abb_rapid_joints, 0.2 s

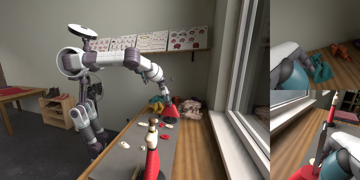R joints 104 7 -123 73 -102 95 -1, 788 -58 980, 37 -10 -92, -25 -97 1, 23, tips 24 26 153, 23 84 155, 9 56 79. L joints 91 55 -86 133 47 -115 153, 571 244 1123, 38 -9 -92, -24 -97 0, 43, tips 22 -14 153, 22 -101 155, 9 -54 93. Torso joints 554. Base. Camera 639 -1113 1378, -14 96 -25, 99 14 -4
T_ROB_R: MoveAbsJ [104.5,7.2,-122.7,73.1,-102.2,95.0,-0.9], vmax, fine, tool0;
T_ROB_R: g_MoveTo 23.2;
T_ROB_R: Set_thumb [23.6,26.1,153.2];
T_ROB_R: Set_index [22.6,83.6,154.8];
T_ROB_R: Set_middle [8.5,55.6,78.7];
T_ROB_L: MoveAbsJ [90.7,54.8,-86.4,133.3,46.6,-114.7,153.5], vmax, fine, tool0;
T_ROB_L: g_MoveTo 43.2;
T_ROB_L: Set_thumb [21.7,-14.2,153.2];
T_ROB_L: Set_index [21.6,-101.4,154.6];
T_ROB_L: Set_middle [8.5,-54.4,92.7];
Set_torso [553.7];
Set_base [0.0,0.0,0.0];

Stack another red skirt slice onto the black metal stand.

T_ROB_R: MoveAbsJ [104.5,7.2,-122.7,73.1,-102.1,95.1,-0.9], vmax, fine, tool0;
T_ROB_R: g_MoveTo 24.1;
T_ROB_R: Set_thumb [23.5,25.3,153.3];
T_ROB_R: Set_index [22.7,84.2,155.0];
T_ROB_R: Set_middle [8.5,55.6,78.8];
T_ROB_L: MoveAbsJ [90.9,54.8,-86.3,133.4,46.7,-114.8,153.5], vmax, fine, tool0;
T_ROB_L: g_MoveTo 42.8;
T_ROB_L: Set_thumb [21.6,-14.3,153.2];
T_ROB_L: Set_index [21.5,-101.1,154.6];
T_ROB_L: Set_middle [8.5,-54.6,92.3];
Set_base [-0.1,-0.1,0.0];
